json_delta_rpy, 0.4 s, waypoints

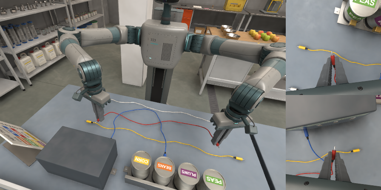R 686 -195 108, 0 1 -100, -34 -94 -1, 10. L 672 342 108, 0 0 -100, 38 -93 0, 10. Base. Camera 1096 88 649, -75 -15 -64, -23 97 5

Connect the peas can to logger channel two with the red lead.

{"right": {"position": {"x": 34.5, "y": 21.1, "z": -15.6}, "rotation": {"roll": 0.0, "pitch": -0.4, "yaw": 17.3}, "grip": 0.00}, "left": {"position": {"x": 49.5, "y": -28.1, "z": -13.7}, "rotation": {"roll": -0.1, "pitch": 0.0, "yaw": -19.6}, "grip": 0.00}, "base": {"forward": 0.2, "left": 0.0, "turn_left": 0.0}}
